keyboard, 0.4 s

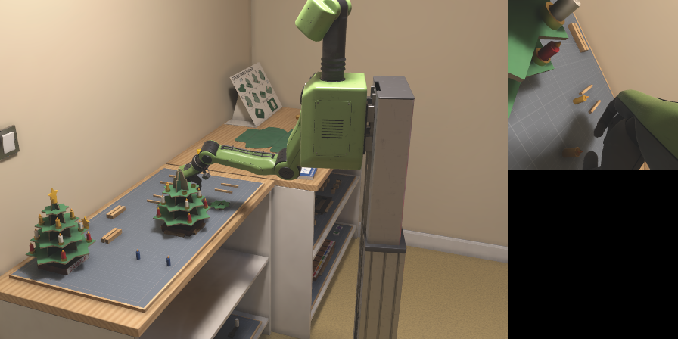R -257 886 1954, 7 91 42, -99 0 16, 12, tips 18 27 106, 18 66 108, 6 43 74, -10 40 66. Base. Camera 949, 0 38 92, 100 1 0

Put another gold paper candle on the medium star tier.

> d2 f7 w4 x1
